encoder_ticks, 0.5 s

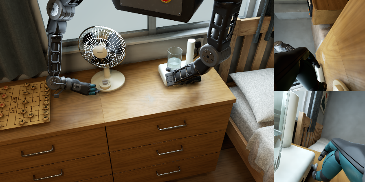R joints -2 4 -66 48 -69 -78 159, 307 -107 47, 57 -4 -82, 57 -70 43, 20, tips 15 22 124, 15 71 126, 6 44 74, -10 41 66. L joints -20 48 -98 51 -129 -81 88, -60 348 99, 84 -14 -52, 15 99 -1, 29, tips 14 -16 124, 15 -78 125, 6 -43 75, -10 -40 66. Torso joints 683. Base. Camera -973 -404 1078, 67 35 -66, 44 -90 -3
2025,2091,1292,2599,1261,1163,3859,20,15,22,124,15,71,126,6,44,74,-10,41,66,1820,2590,935,2633,575,1128,3050,29,14,-16,124,15,-78,125,6,-43,75,-10,-40,66,683,0,0,2048

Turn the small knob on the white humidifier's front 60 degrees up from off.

2041,2068,1295,2547,1263,1179,3878,20,15,22,124,15,71,126,6,44,75,-10,40,65,1820,2591,935,2633,575,1128,3050,29,15,-16,124,15,-77,125,6,-43,74,-10,-41,65,683,0,0,2048
